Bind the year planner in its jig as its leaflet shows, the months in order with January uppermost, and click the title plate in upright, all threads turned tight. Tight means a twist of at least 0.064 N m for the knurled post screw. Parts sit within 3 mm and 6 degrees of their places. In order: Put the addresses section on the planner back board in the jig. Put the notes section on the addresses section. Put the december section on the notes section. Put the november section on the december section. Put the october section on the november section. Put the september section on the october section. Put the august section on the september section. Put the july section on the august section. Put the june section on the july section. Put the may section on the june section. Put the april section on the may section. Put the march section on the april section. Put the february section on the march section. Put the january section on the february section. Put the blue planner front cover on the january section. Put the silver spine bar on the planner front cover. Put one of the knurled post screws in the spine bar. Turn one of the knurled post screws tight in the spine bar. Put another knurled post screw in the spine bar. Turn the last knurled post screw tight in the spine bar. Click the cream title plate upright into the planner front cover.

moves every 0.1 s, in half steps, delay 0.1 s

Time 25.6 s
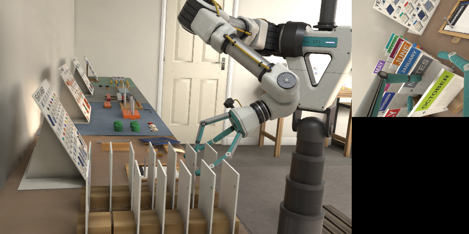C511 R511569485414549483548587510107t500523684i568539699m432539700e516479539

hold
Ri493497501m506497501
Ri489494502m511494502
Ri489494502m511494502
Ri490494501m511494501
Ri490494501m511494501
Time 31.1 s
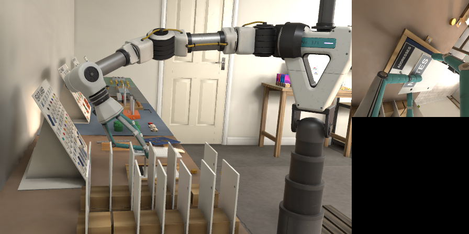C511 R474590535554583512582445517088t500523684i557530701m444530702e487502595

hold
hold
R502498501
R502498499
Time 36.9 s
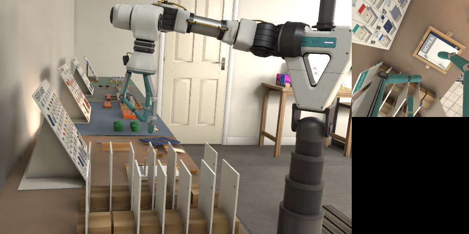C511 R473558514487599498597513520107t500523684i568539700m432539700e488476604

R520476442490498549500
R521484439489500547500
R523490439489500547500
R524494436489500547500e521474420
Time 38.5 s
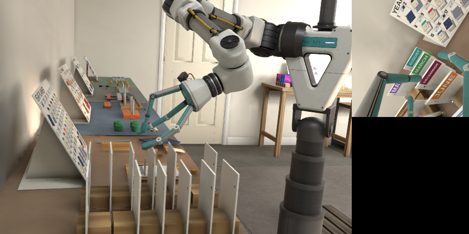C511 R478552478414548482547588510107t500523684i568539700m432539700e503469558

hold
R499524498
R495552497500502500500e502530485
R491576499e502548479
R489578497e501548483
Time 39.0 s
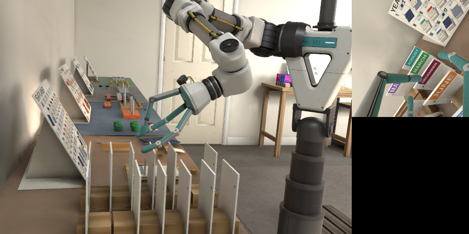C511 R477556478414549482547587510107t500523684i568539700m432539700e503471557

R482566497e500542485
R478546496498500499500
R482524497
hold
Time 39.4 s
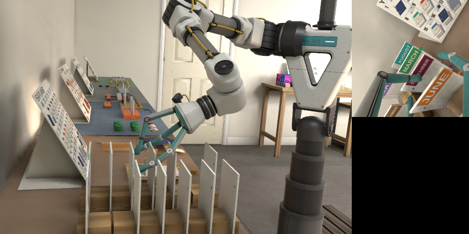C511 R474567478414548483547587510107t500523684i568539700m432539700e504478554

hold
hold
hold
Ri489494502m511494502
hold
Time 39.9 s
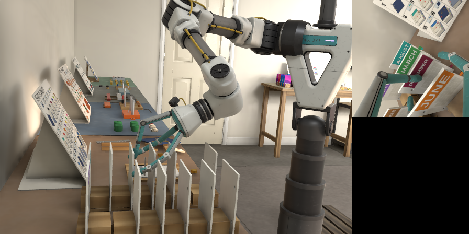C511 R473569477415549482548587509107t500523684i568539700m432539700e504479554

Ri489494502m511494502
Ri489494501m510494501
Ri489494501m510494501
Rm510495501
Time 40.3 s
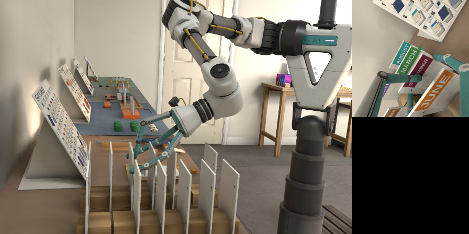C511 R473569477415549482548587509091t500523684i557533702m443533702e504479554

Ri491497501m510497501
Ri491499501m510499501
hold
Ri491498500m509499500
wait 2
R502470499
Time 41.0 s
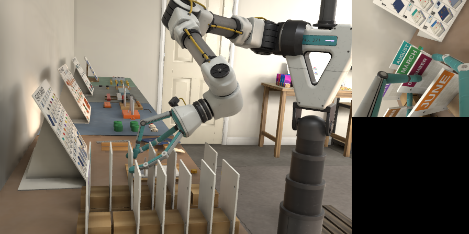C511 R473569477415549482548587509089t500523684i557531702m443531702e504479554

R502438499
R502398499
R502370501e494430535
R502352501e498418540
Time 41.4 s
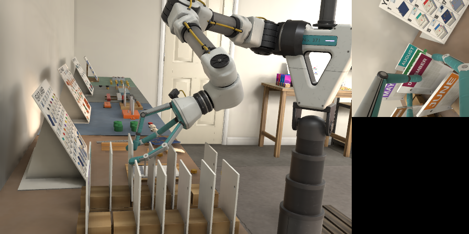C511 R473561477415549482548587509089t500523684i557531702m443531702e503475556

R503348503502500499500
R502358512503500491500
R499382525505500482500
R493424540505502469500
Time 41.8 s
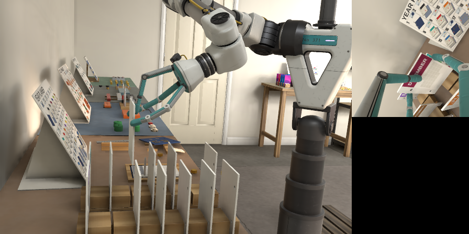C511 R473538478415550482549587510089t500523684i557531702m443531702e502461564

R491464551509500460500
R488494556509500455500
R489508558509500453500
R489516558509500453500
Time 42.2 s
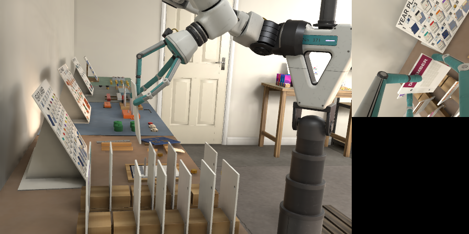C511 R472530485427567485566574513089t500523684i557531702m443531702e497458578

R490518557509500453500
R490520557511500453500
R491522559511500453500
R491524559511500453500
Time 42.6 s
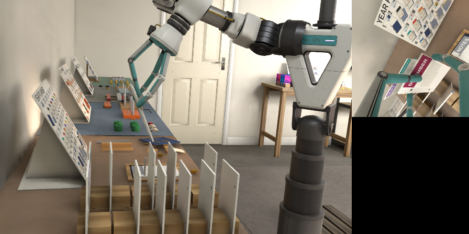C511 R471535495448585489583553517089t500523684i557531702m443531702e493462590

R491528559509500453500
R491532559508500451500e486534542
R493538559508500451500
R492546557509500453500
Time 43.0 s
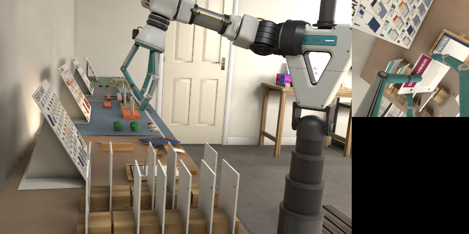C511 R471540505473596494594528519089t500523684i557531702m443531702e490468599

R494554556511500453500
R494562556511500453500
R496572556511500453500
R499582557509500453500
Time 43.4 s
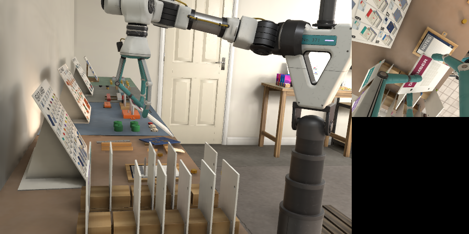C511 R471550515500600500598500520089t500523684i557530702m443531702e488475603

R498592555509500453500
R500598554509500453500
R502604554509500453500
R504604555509500453500
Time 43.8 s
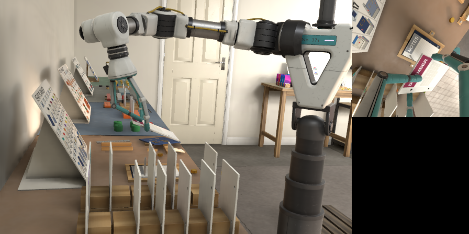C511 R472565525527596506594472519089t500523684i557530702m443531702e487485603

R504604553509500455500
R504592541507500469500
R503576524505500482500
R505548511
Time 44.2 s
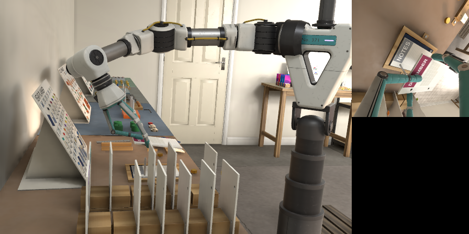C511 R473581533551586510584448517089t500523684i557530702m443531702e487497598

hold
hold
hold
hold
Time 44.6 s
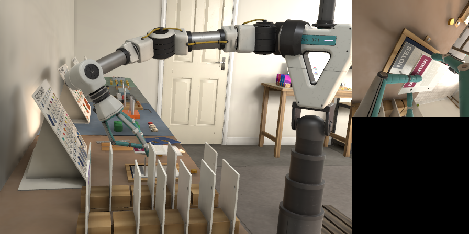C511 R474588535553584511582445517089t500523684i557530702m443531702e488501596

R502504501500502500500
R503512503
R503516503
R505514503
hold
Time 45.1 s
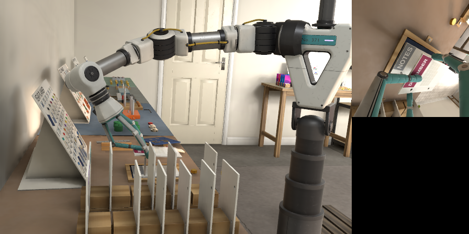C511 R474590535553584511582445516089t500523684i557530702m443531702e488502596

R505502503
hold
R501498502
R500498500
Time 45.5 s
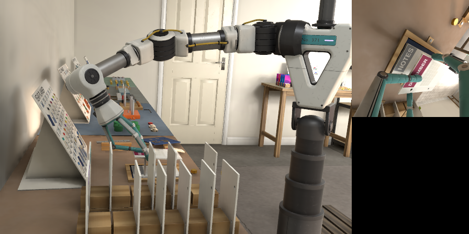C511 R474591535554584511582445516089t500523684i557530702m443531702e488503596

hold
R504498499
R504498499
R506498498
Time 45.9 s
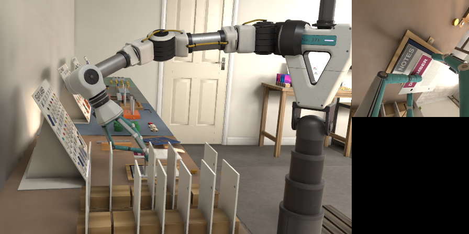C511 R474591535554584511582445516089t500523684i557530702m443531702e488503595

R506498500
hold
R505498503
R505500503
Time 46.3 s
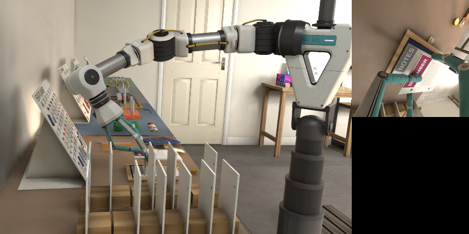C511 R474592535554584511582445516089t500523684i557530702m443531702e488503595

R503502503
hold
hold
hold
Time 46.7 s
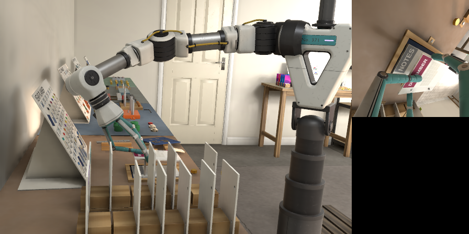C511 R474592535554584511582445516089t500523684i557530702m443531702e488503596

R504504501
R504512501
R504520501
R504522501
R504522501
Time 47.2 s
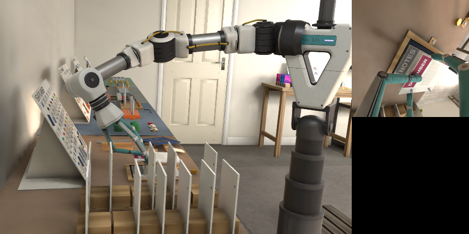C511 R474594535554584511582445516089t500523684i557530702m443531702e488504595

R504520501
R504520501
R504520501
R502520501
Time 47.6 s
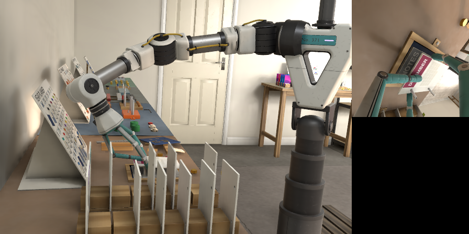C511 R474598535554584511582445516089t500523684i557530702m443530702e489506594

R502520501
R502520501
R504520501
R504514501
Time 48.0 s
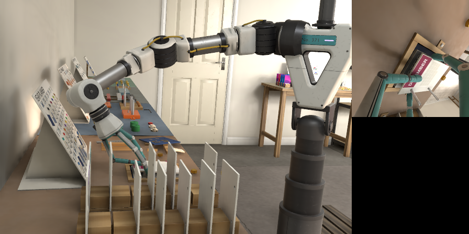C511 R474602535554584511582445516089t500523684i557530702m443530702e489509592

hold
hold
hold
hold
hold
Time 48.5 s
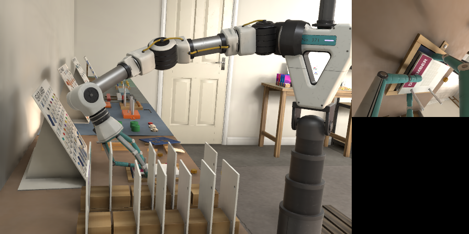C511 R474604535554584510582445516089t500523684i557530702m443530702e489510592

Ri509505499m491505499
Ri511506498m489506498
hold
Ri507505499m492505499
Ri503504500m497503500
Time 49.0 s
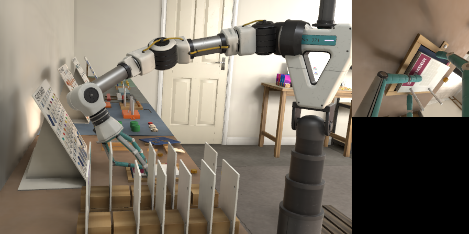C511 R474605535554584511582445516104t500523684i567536700m433536700e490510592

Ri500503500m499502500
Rm502501500
Ri499500499m501500499
Rm501500499
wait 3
R502456501e495476504
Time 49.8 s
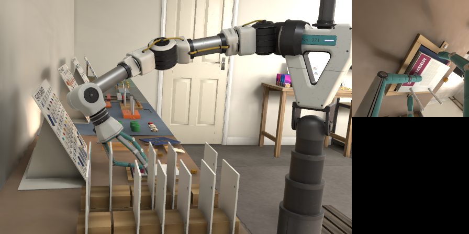C511 R474605535554584511582445516107t500523684i568539699m432539699e489510592

R504414499501500502500
R508376493499500511500
R517366486496500520500
R524376476493500531500
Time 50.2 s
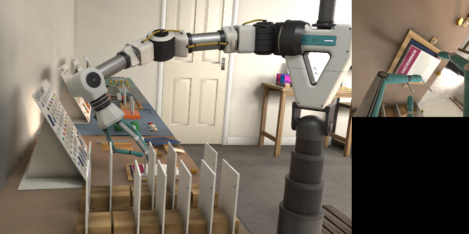C511 R474591534551586510584448516107t500523684i568539699m432539699e488503595

R528392468491500538500
R533406463490500543500
R534414460491500545500
R536418460491500547500
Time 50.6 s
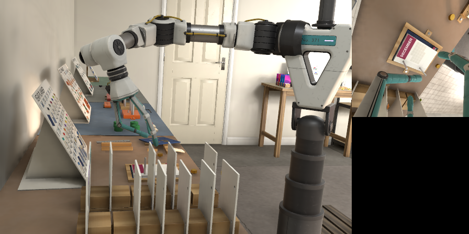C511 R477575529530595506593469519107t500523684i568539699m432539699e486490606

R537422457491500547500
R540426454489500547500e505450503
R543432449489498547500e506448486
R544438440490498549500
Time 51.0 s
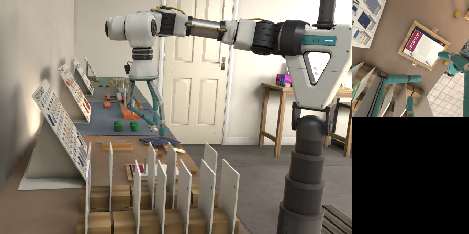C511 R481563521504600501598496519107t500523684i568539699m432539699e487481609

R548446431489500547500
R551458415491500547500
R555470401491500547500
R560482388490500549500
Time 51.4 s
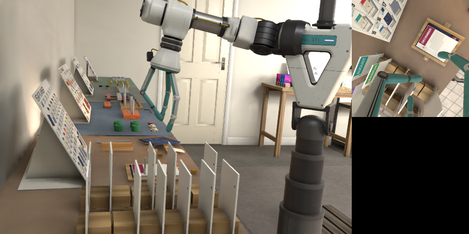C511 R486554509476597495595524519107t500523684i568539699m432539699e488473601

R563490378490500549500
R565496371490498549500e558468342
R565500371489498547500
R566502369487498548500
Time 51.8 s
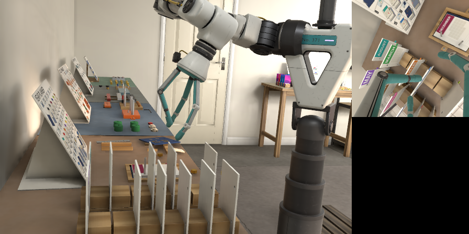C511 R494552488451586491585550518107t500523684i568539699m432539699e495466576

R567502371487500548500
R567504371488500550500
R566504369488498550500
R566506369490498549500e635538360
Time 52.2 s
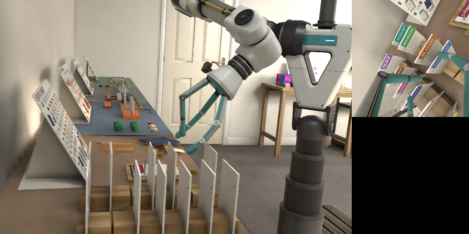C511 R503552465429569486568572514107t500523684i568539699m432539699e511466549

R563506378489498547500e640544375
R547504414492498534500
R528500454
hold
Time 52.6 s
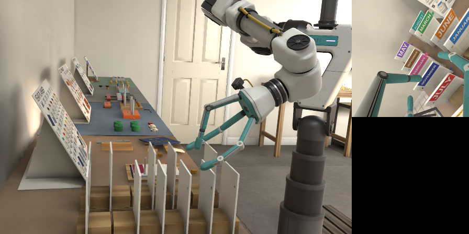C511 R511552446415550483549587511107t500523684i568539699m432539699e532472528

hold
R501498502
hold
hold
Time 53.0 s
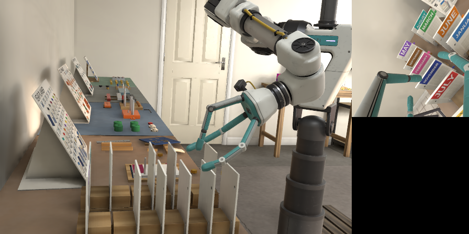C511 R511552446414548482547588510107t500523684i568539699m432539699e534473526

R500526500
R496554499
R491578499
R489580499
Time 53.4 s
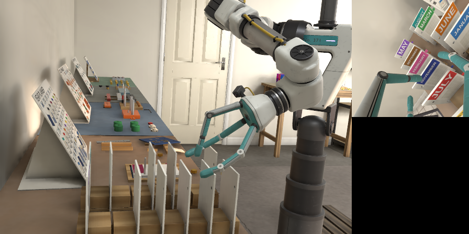C511 R511557446414548482547588510107t500523684i568539699m432539699e535475525

R482564497500500500500
R476546497
R480524498
hold
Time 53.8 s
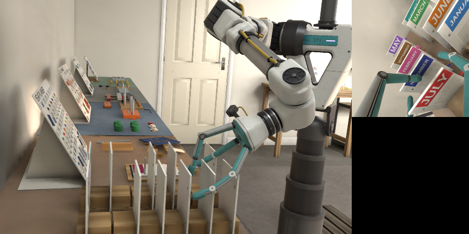C511 R507568445414548482547588510107t500523684i568539699m432539699e535483524

hold
hold
hold
R502498499i489494502m511494502
hold
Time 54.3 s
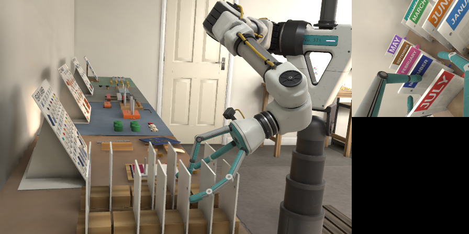C511 R506569445414548482547587510107t500523684i568539699m432539699e534484524

Ri489494502m511494502
Ri489494501m511494501
Ri489494501m511494501
hold
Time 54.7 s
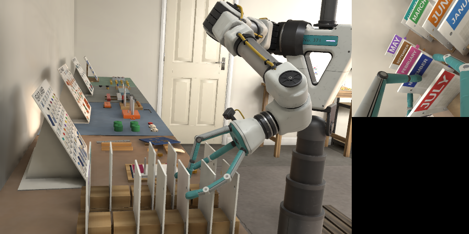C511 R506569445414548482547587510089t500523684i557532702m443531702e534484524

Ri490497501m510497501
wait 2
R502468501
R502436501
R502394501
R502368501
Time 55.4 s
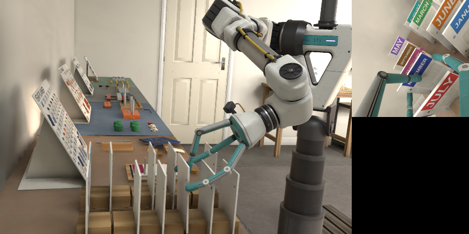C511 R506563445414548482547588510089t500523684i557531702m443531702e534482525

R504348501
R503342503
R498346513500502494500e484408543
R490360530502502487500
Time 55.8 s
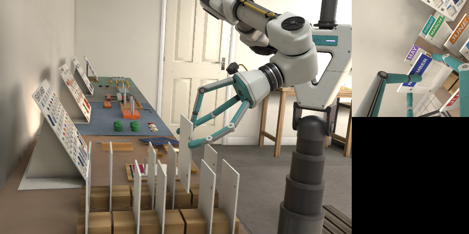C511 R506539445415549482548587510089t500523684i557531702m443531702e531468529

R475402562505502475500
R461450591508500464500
R450490610510500457500
R448508616511500453500
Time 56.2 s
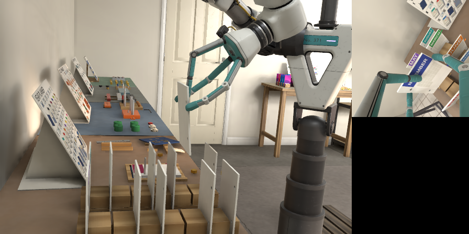C511 R502525455423561484560579512089t500523684i557531702m443531702e522455542

R450514618510500451500
R451516620510500451500
R451518620510502451500
R450520618511502453500e429536629
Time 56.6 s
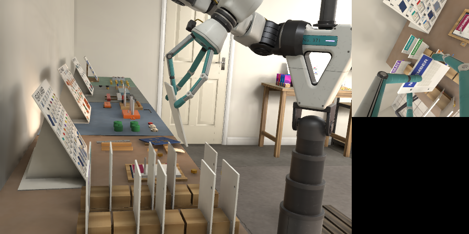C511 R494529476443581488579559516089t500523684i557531702m443530702e505456563

R452522617513500452500e439540628
R452522617512500450500e449542627
R452526617510500451500e457552618
R452530615510500451500e465556611
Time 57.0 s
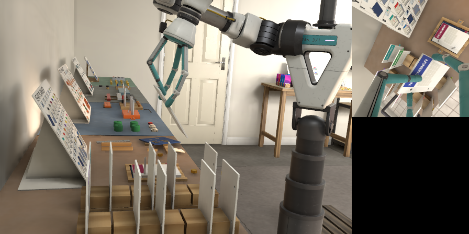C511 R487535496467594493592533519089t500523684i557531702m443530702e494462585

R455542606510500451500
R459554596510500451500
R463570585510500451500
R464584574511500453500
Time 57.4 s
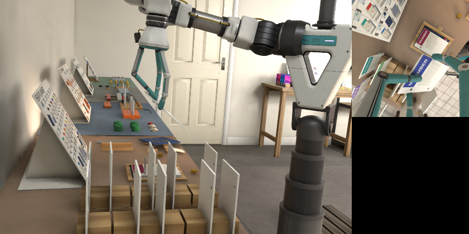C511 R481543513495600499598505520089t500523684i557531702m443530702e489471602

R467598564511500453500
R470608557511500453500
R473614554511500453500
R474618552511502453500
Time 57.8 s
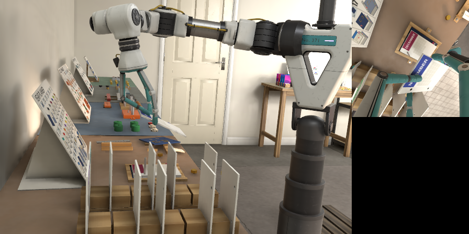C511 R477559525523597505595476520089t500523684i557531702m443530702e487482607

R476620551511502453500
R479618548509500455500
R486604536505500467500e507570448
R494582523503500482500
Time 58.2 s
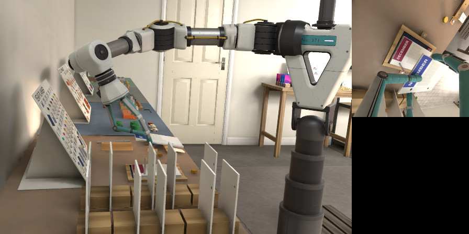C511 R474579533549587510585450517089t500523684i557530702m443530702e487495601

R499550511
hold
hold
hold
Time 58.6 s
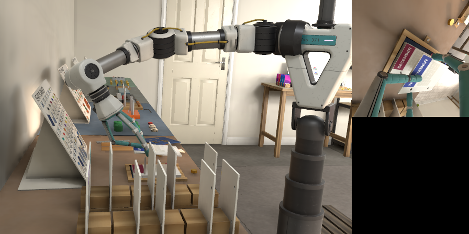C511 R474588535553584511582446517089t500523684i557530702m443530702e487501597

R504496501500500500500
R504496501
hold
R504502501
R504508501499498498500
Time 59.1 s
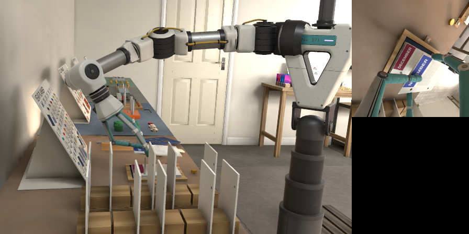C511 R474588535553584511582446517089t500523684i557530702m443530702e487501596

R504514499499498496500
R504516499
R504512501
R505504503
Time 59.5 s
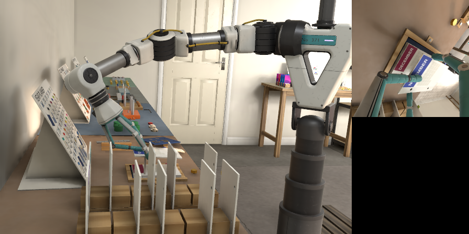C511 R474590535555583511581444518089t500523684i557530702m443530702e488503595

R505500503
R503498503
R502498501
R502498499
hold
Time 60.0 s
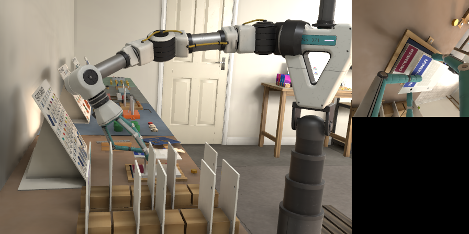C511 R474591535555583511581444518089t500523684i557530702m443530702e488503595

R504498499
R506498498
hold
R506498500
